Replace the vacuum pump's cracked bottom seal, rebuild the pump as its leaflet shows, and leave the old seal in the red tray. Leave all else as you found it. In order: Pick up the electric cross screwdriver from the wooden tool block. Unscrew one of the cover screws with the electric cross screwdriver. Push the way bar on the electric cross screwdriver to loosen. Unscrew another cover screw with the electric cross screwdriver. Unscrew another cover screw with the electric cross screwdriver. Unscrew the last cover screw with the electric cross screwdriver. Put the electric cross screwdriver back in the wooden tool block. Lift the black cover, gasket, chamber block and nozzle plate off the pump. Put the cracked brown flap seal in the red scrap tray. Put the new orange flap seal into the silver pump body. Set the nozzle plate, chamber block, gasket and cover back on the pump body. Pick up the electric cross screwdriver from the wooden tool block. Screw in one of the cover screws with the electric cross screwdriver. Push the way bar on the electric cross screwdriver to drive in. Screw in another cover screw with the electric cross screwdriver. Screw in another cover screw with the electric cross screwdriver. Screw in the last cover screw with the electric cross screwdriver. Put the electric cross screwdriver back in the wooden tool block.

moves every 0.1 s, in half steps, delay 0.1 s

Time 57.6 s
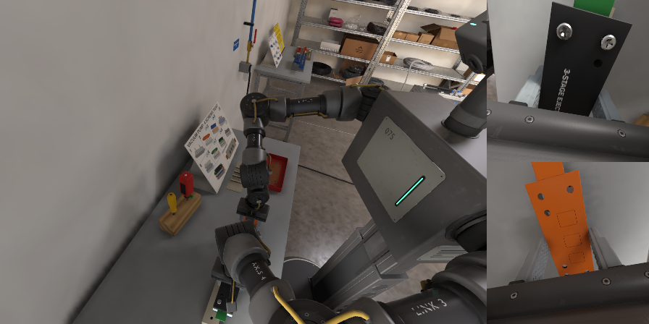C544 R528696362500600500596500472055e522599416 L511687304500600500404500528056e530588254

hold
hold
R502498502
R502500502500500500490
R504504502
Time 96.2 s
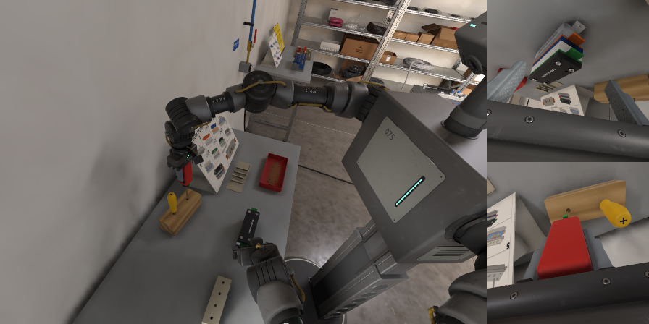C544 R462662392500600500455500411042e519577407 L526684334490581558402500483110e544611234

R502532500
R502542500
R500550500
R500550500
R502538500500500500500
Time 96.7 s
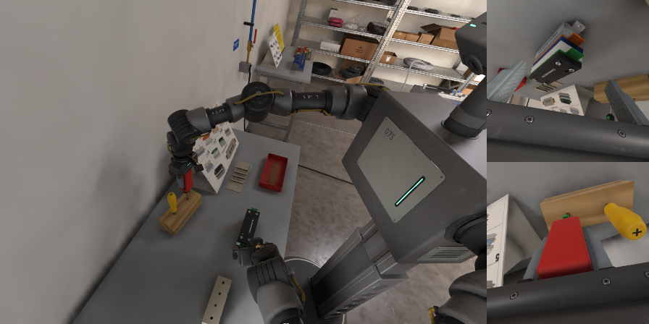C544 R461674392500600500455500411042e520585404 L526684334490581558402500483110e544611234

R502526500
R502522500500500502528
R500512500
R500504500500500500500
hold
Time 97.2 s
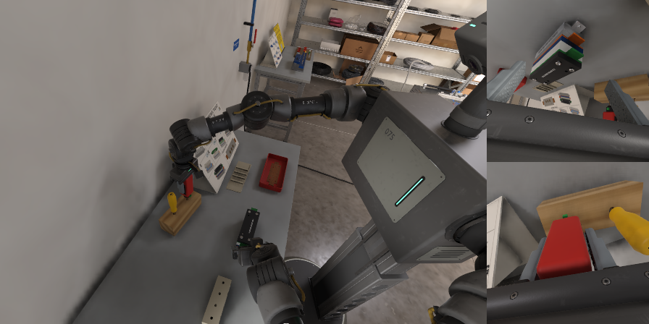C544 R461680391499600500455500411054e521591402 L526684334490581558402500483110e544611234

hold
hold
hold
hold
R506480498500492500500 L495490488
R512458495500484500500 L490478475
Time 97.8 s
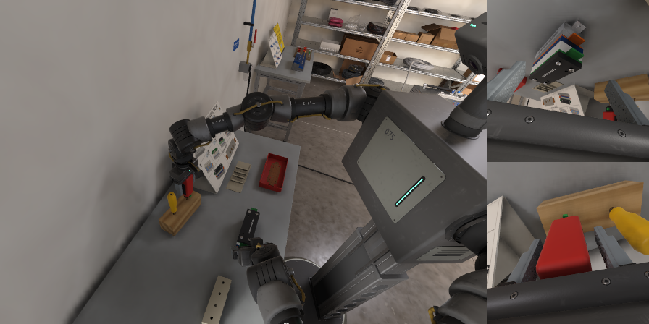C544 R462680391500600500455500411070e521591401 L526684334490581558402500483110e544611234

R527436486500474500500 L485466463
R550426476500468500500 L483462457
R566424473500464500500 L480458453
R574432476500462500500e508436576 L482458453
R580454492500460498500e512452569 L480458453
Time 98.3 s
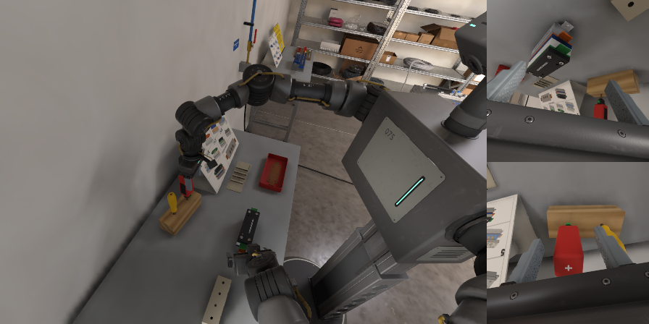C544 R472664387499600501478500402070e520577418 L522675324490581558402500483110e546604227

R585470505500460498500e516462573 L478458456
R586484519500460498500e518476571 L481466461
R584490523500462498500e519482567 L488476473
R570492521500468496500e516486551
R551496514500478496500e513490535 L500496496
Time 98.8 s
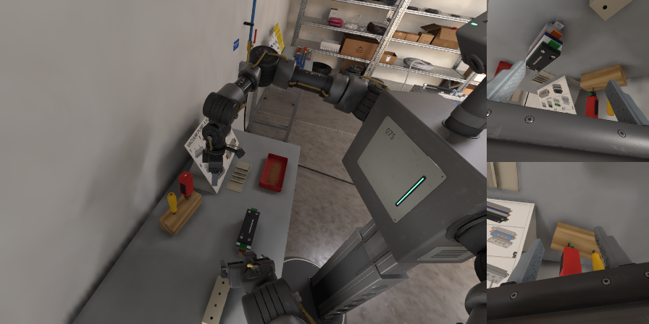C544 R492658389499600500512501401070e524568435 L518667315490581558402500483110e549596220

R527498506500488498500 Le498494500
R510500501
hold
hold
hold
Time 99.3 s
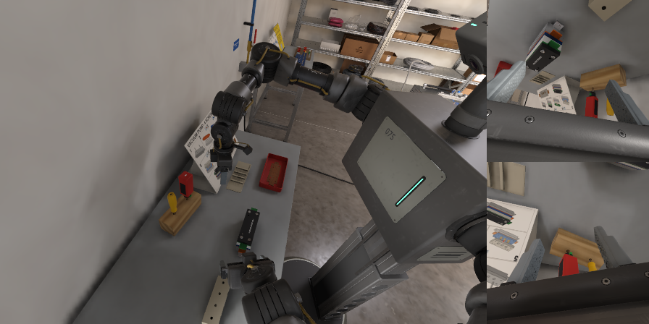C544 R497657391500600500519500402070e525566439 L518667315490581558402500483110e549595219

hold
hold
hold
hold
hold
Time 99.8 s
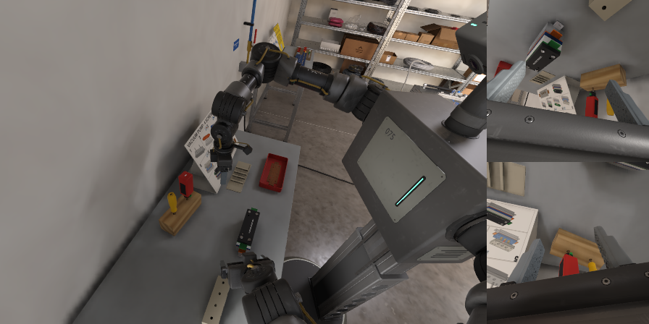C544 R497657391500600500519500402070e525566439 L518667315490581558402500483110e549595219

L500500500
hold
hold
hold
hold
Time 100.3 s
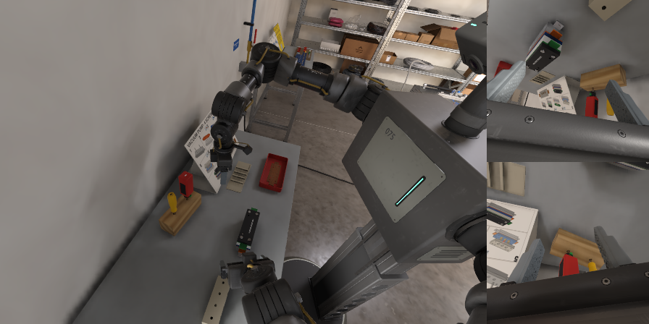C544 R497657391500600500519500402070e525566439 L518667315490581558402500483110e549595219

done
